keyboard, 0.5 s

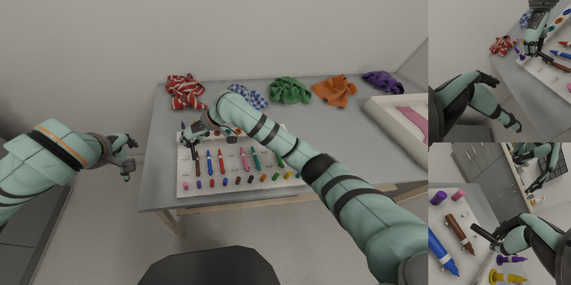R -68 446 344, -14 97 21, -96 -8 -25, 8, tips 13 29 105, 20 51 106, 6 50 106. L -210 363 223, 0 100 0, 13 0 -99, 81, tips 13 10 103, 18 -89 104, 3 -90 105. Base. Camera 540, 2 79 62, 100 -2 0

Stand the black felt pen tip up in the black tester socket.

R> d36 r19 w53 i30 q7 j10 x8
